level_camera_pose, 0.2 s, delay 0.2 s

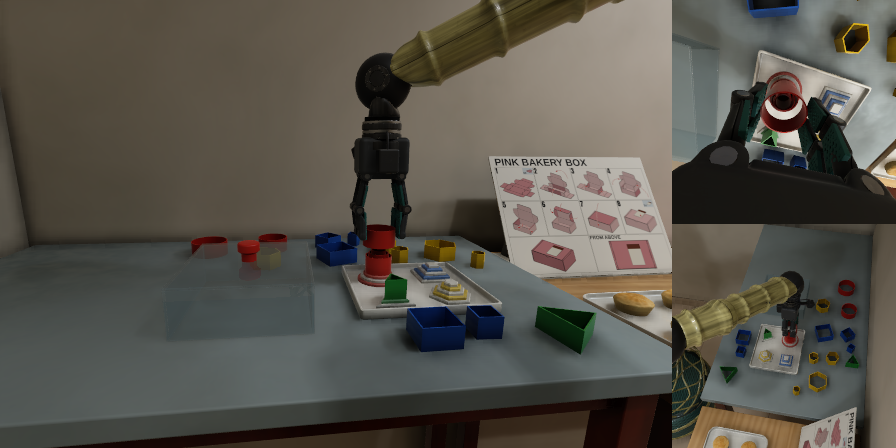R 75 132 588, 1 100 0, 99 -1 13, 52. Camera 233, 0 21 98, 100 -1 0
R519533397501600500599499513052

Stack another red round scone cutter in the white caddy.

R519538397501600500599499513050
